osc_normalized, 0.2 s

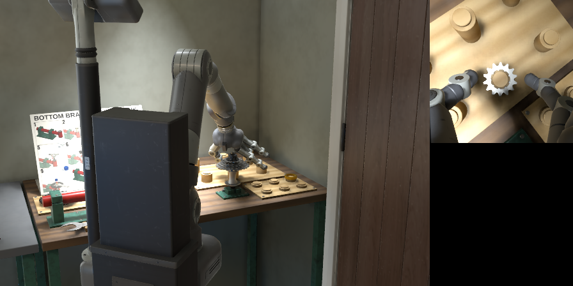R 730 81 64, 50 3 -86, 10 -99 3, 73, tips 0 -49 175, 30 125 157, 0 47 178, -30 125 157. Base. Camera -1137 -600 683, 89 36 -26, 37 -93 -1

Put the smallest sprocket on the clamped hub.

[-0.006, -0.005, -0.076, 0.000, 0.000, 0.000, 0.04, 0.000, 0.000, 0.000, 0.000, 0.000, 0.000, 0.000, 0.000, 0.000, 0.000, 0.000, 0.000, 0.000, 0.000, 0.000]
